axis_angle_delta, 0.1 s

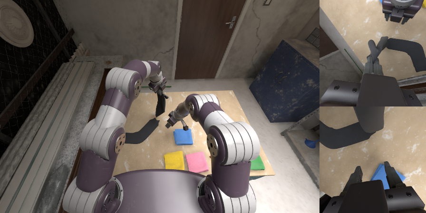R 508 -77 971, 20 23 -95, 72 -70 -2, 60. L 610 -4 1169, 23 -15 -96, -70 66 -27, 5. Base. Head 0 52. Camera 20 -1 1783, 61 0 -79, 0 -100 0

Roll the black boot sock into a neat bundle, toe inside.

right position: 0.0 0.1 0.0
left position: 0.0 0.0 0.0; gripper: 0.7
